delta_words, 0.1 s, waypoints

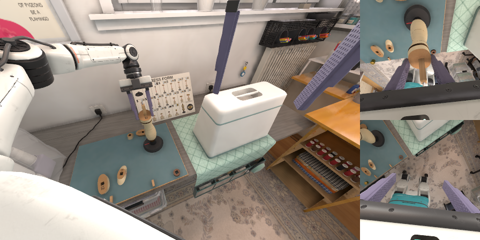R 138 116 187, 0 100 0, 94 0 -35, 128. L -165 377 413, 17 87 -46, 93 1 36, 57. Base. Camera 633, 0 70 71, 100 0 0

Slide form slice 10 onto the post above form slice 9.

R down 1 L down 7 near 1 tipright 1 open 16 B500500500
